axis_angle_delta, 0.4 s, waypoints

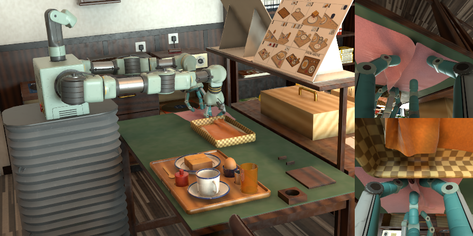R 685 -26 19, 3 34 -94, -84 52 16, 24, tips 0 -20 146, 17 10 147, -17 10 147. L 698 145 23, 9 -37 -92, 60 76 -25, 54, tips 0 34 146, 31 -18 146, -31 -18 147. Base. Camera -202 -2000 702, 32 90 -30, 93 -36 -6

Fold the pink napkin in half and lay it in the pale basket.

right position: 0.1 0.1 -0.2; rotation: 0.89 -0.41 0.20 0.1; gripper: 2.5; thumb: 0.0 0.0 0.1; index: 0.1 0.0 0.0; middle: 0.0 0.0 0.0
left position: -0.2 0.0 -0.1; rotation: -0.65 0.74 -0.19 0.4; gripper: 4.0; thumb: 0.0 -0.9 0.1; index: -0.9 0.5 0.1; middle: 0.9 0.6 0.0
base: 0.0 0.0 0.0
